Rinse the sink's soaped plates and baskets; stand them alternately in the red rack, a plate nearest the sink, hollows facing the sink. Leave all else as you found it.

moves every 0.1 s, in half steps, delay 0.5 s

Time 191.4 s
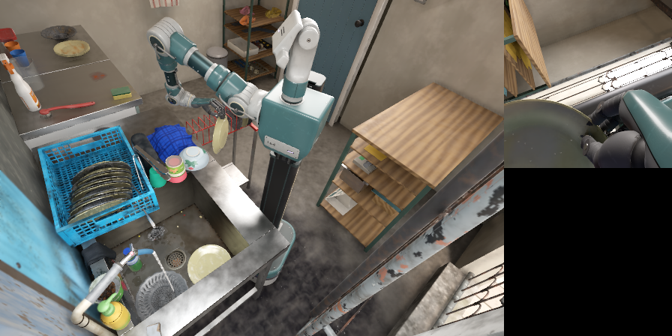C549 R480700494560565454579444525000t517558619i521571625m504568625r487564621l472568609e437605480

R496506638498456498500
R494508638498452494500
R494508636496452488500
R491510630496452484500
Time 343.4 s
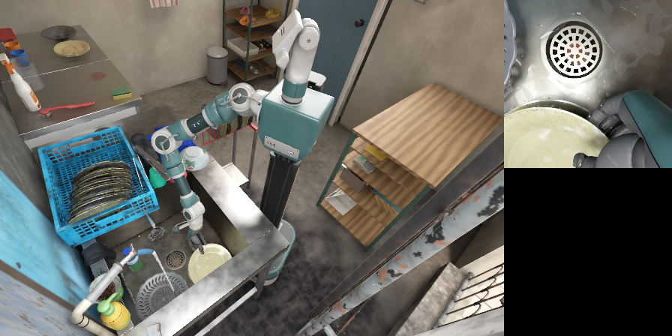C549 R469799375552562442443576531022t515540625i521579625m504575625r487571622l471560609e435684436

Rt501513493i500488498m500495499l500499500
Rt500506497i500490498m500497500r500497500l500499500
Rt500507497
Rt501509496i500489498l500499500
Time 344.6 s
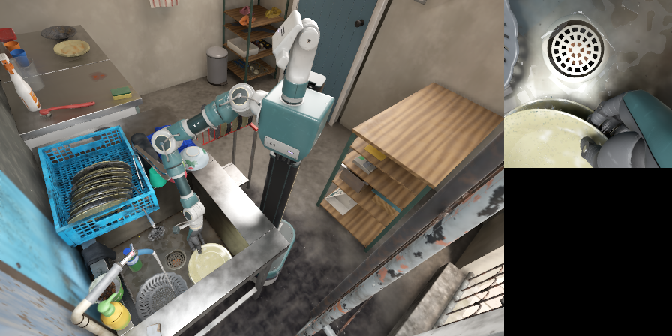C549 R469799375552562441444577531000t517557618i521572625m504569624r488568621l472571609e436684436

R498442514508518510500i500486496r500498500
R498438514510520510500e482470512
R492438508510526506500
R488442500508534500500
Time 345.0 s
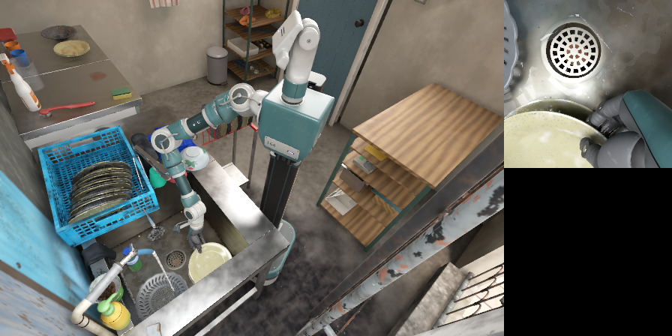C549 R469797375549564441443575534000t517556619i521571625m504568625r488565621l472569609e435684437

R482446486504542492500
R473446479500548486500
R471446473498552482500
R471444471498554482500t501516491r500499500l500501500
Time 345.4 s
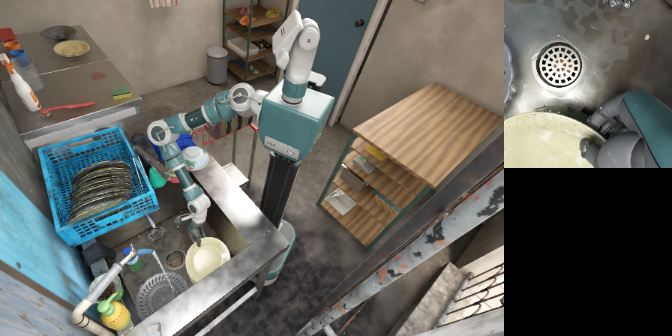C549 R468785378536571439444568546000t517556620i520570625m504568625r488565621l472568609e432679442

R473442467497552480500e490474506
R473440467495552478500e490472506
R477436465495552478500t501517490r500501500
R479434463495552478500
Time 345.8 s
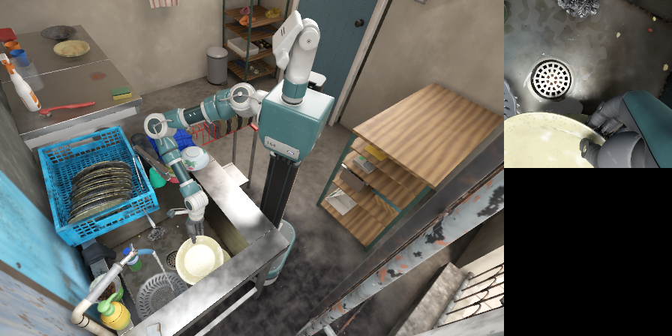C549 R463774375521571432465570563000t517556620i521570625m504568625r488565621l472568609e429674444

R483432460493550476500
R485432460491548474500i500487497r500498500l501499500
R487430460491546474500
R489434462493542474500
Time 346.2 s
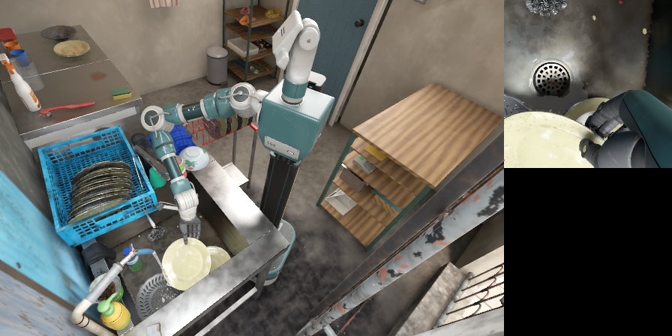C549 R456762368503568427502573568000t517555620i521570625m504569625r488565621l472568609e427668446

R495450470493532480500r500501500
R497466480494520488500
R502482490496510494500
R502492498r500498499
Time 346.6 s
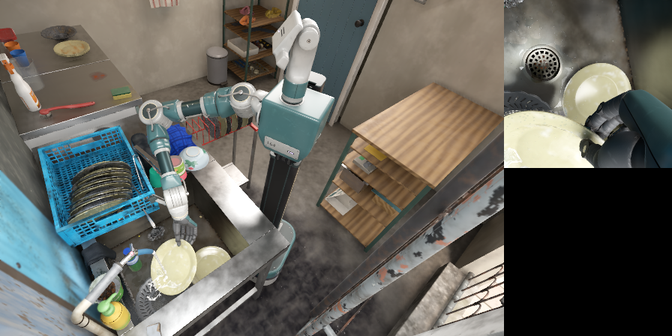C549 R451748359488566426538572558000t516555620i521570625m504569625r487565621l472568609e426664448

hold
hold
hold
hold
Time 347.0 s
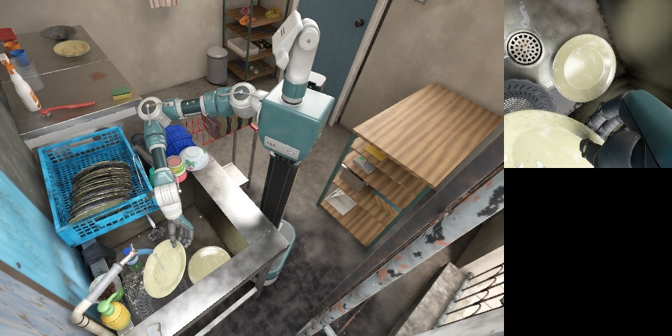C549 R449739354481565426557568546000t516555620i521570625m504568625r487566621l473567609e425662448

hold
Rt502518489
hold
hold
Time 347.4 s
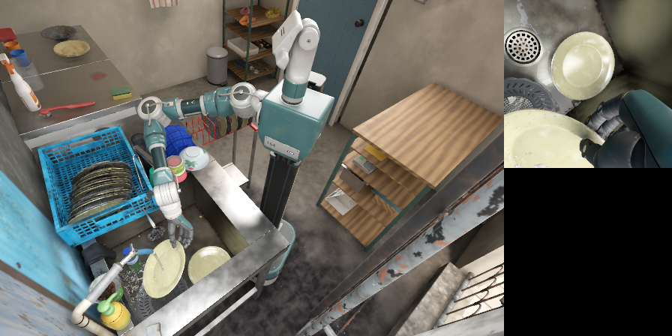C549 R449739354481565426558568545000t517556620i521570625m504568625r487565621l473567609e425662448

R504496500500506496500
R506492498500512490500
R508488494498520484500
R510484492497528478500
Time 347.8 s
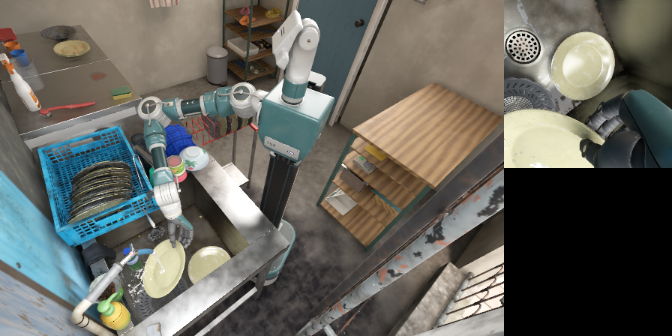C549 R449739354481565426558568545000t517556620i521570625m504568625r487565621l473567609e425662448

R510484498499528478500e498492506
R508486506500524482500
R508490516500514490500
R509496524500506494500
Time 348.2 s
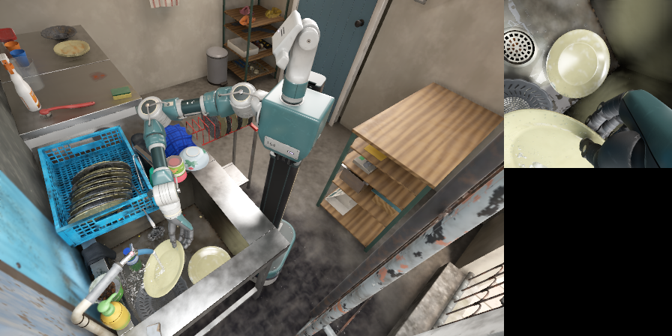C549 R449738353480566428564565542000t517556620i521570625m504568625r487565621l473567609e425662449

R507498522
R504498514
R502498500
R500500490
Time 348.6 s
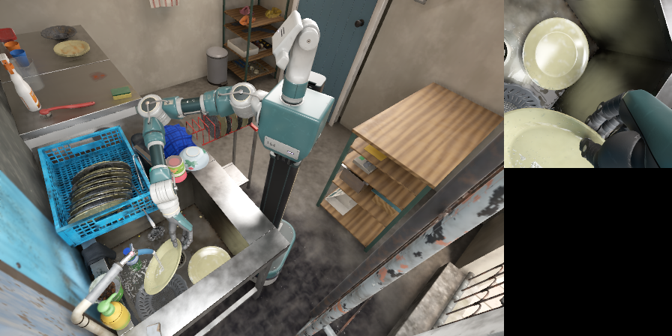C549 R450735353476569431579555528000t517556620i521571625m504568624r487565621l473567609e425661450

R499498478t501519488m501494498r500499500
R501498472
R499498466
R499498466r500500501
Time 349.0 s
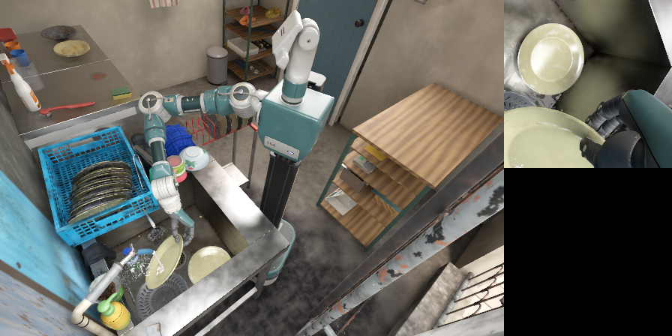C549 R451735357477569432580553527000t517556620i521571625m504568624r487565621l473567609e425660454

R499496470
R501498476r500501500
R502498488
R502498498
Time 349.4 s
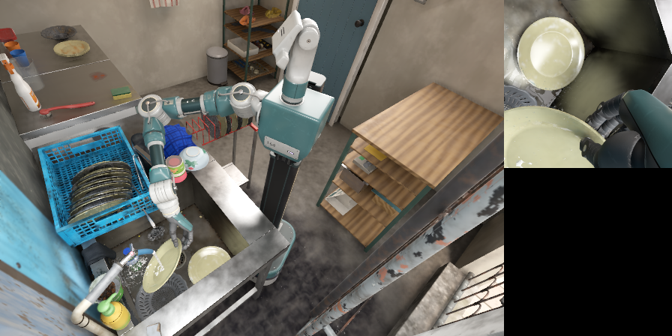C549 R451736352477569432580553527000t517556620i521571625m505567624r487565621l473567609e425661450

R502498510498500502500r500498499
R505496520498500500500
R509492532498504494500
R511484540498506486500
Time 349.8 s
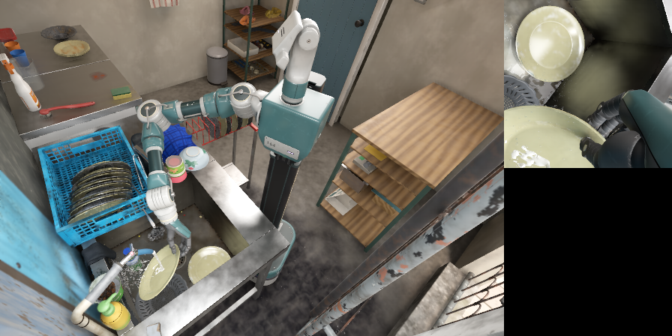C549 R450736346477569432580553527000t517556620i521571625m505567624r487566622l473567609e425663445

R513472548497512472500
R513460550497516462500
R513456550495518456500
R513456546493520454500
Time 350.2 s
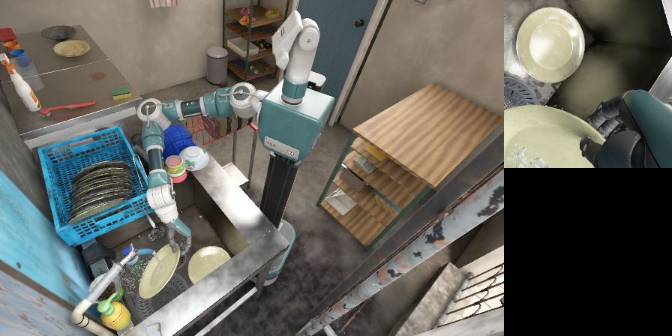C549 R450735348477569431580553527000t517556620i521571625m505567624r487565621l473567609e425662446

R511460540493522456500
R509462536493522458500
R509466530493522460500
R507468524491520460500i500485496
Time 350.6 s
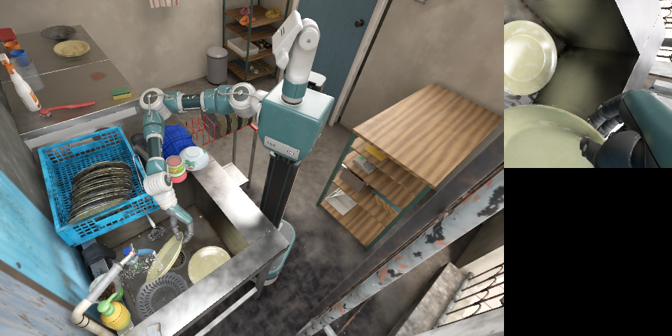C549 R453729358486572432592535518000t517557619i521571625m505567624r487565621l473567609e425659457

R504472516489520462500
R502474510489522464500
R502474504487522468500
R502474500485520468500
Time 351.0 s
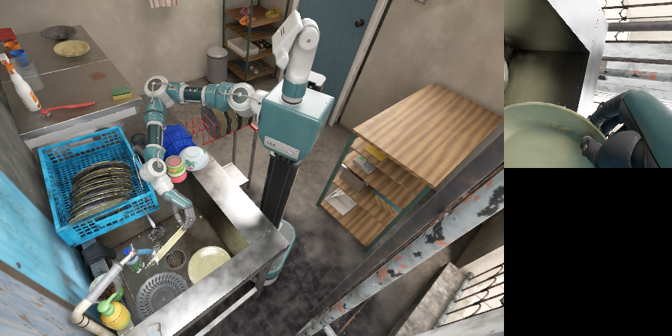C549 R455721366497571430600505502000t517558619i521571625m505567624r487565621l473567609e427654470

R502476494483520470500
R500480488481522472500
R500480482479522475500
R499482478477524475500
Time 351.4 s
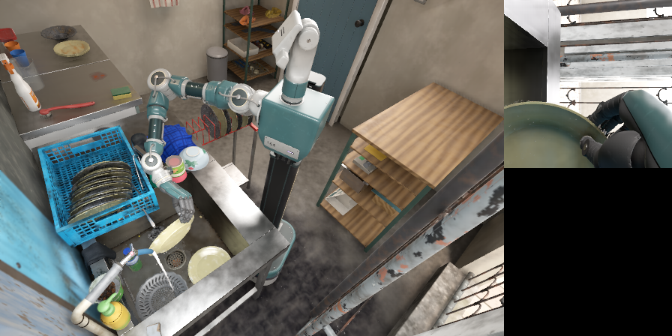C549 R455715369504566425597479487000t517558619i521571625m505567624r487565621l473567609e429650478

R499484474475526475500
R499488472473528473500
R497488468471532471500
R495490466471536471500e510558486
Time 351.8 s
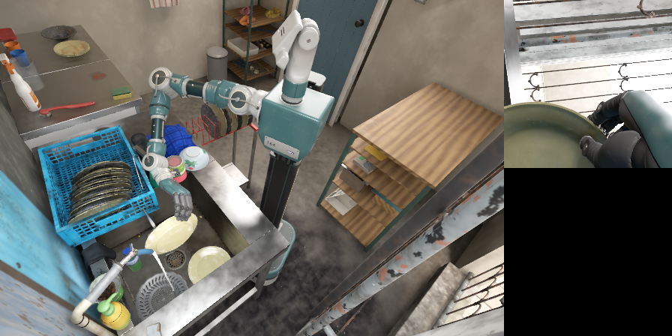C549 R455711367505555417587457476000t517558619i521571625m505567624r487565621l473567609e429650480

R495494466469538471500e513568480
R495496468469538471500
R497500476477532477500
R498500486486522486500
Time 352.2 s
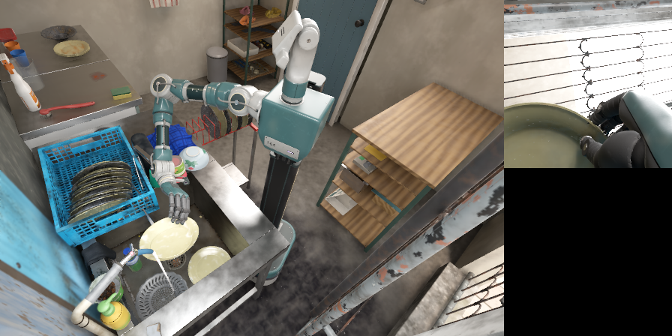C549 R454707361497540408572437471000t517558619i521571625m505567624r487565621l473567609e430656479

R500498494492512494500
hold
hold
hold
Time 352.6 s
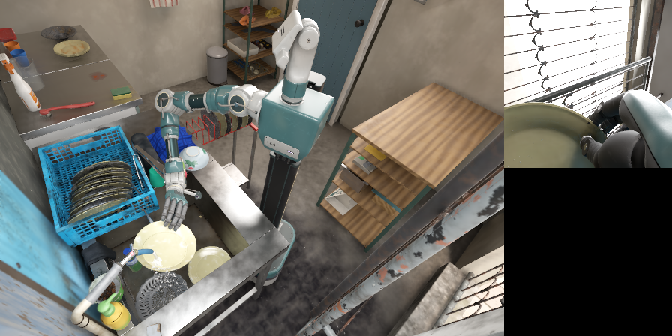C549 R452706354479523405548418470000t517558619i521571625m505567624r487565621l473567609e433669475

hold
hold
R504498500
hold
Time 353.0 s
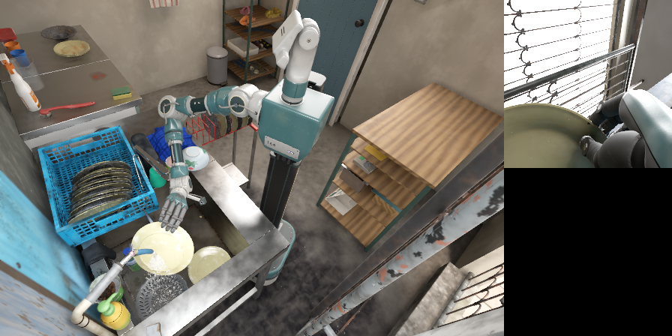C549 R451706353473520406542415470000t517558619i522571625m505567624r487565621l473567609e435676474

hold
R504498502
hold
hold
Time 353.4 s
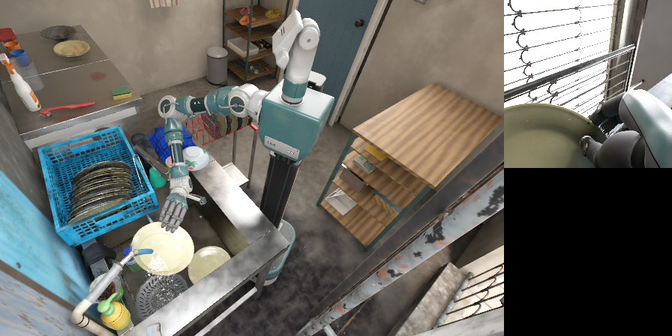C549 R451706353473520406543415470000t517558619i522571625m505567624r487565621l473567609e435676474

R502498500498502498500
R500500498494508494500
R500504494492514490500
R504506492490516486500
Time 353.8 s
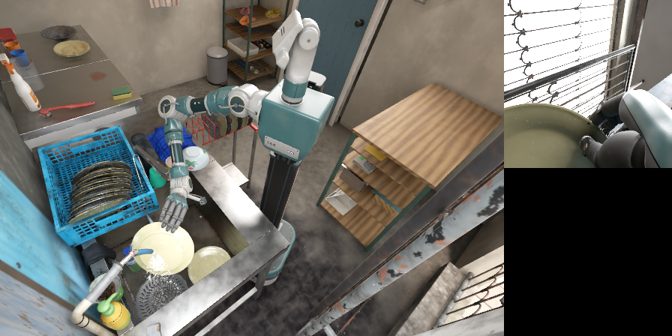C549 R451706353473520406543415470000t517558619i522571625m505567624r487565621l473567609e435676474

R512504492492514488500
R522502495494508494500
R524498497
R522498497
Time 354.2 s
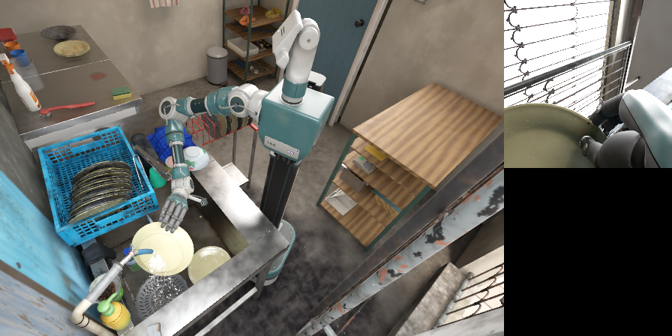C549 R451706353470518406539413471000t517558619i522571625m505567624r487565621l473567609e436677474

hold
R504498500500500500500
R494498502
R486498504
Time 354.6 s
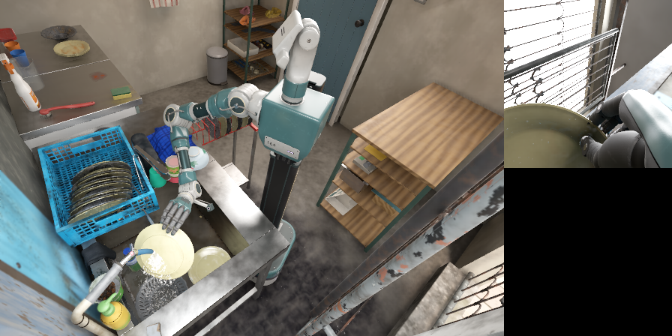C549 R453707351464516408531409472000t517558619i522571625m505567624r487565621l473567609e439684472

R480498505
R476498505
R478498505
R482496504
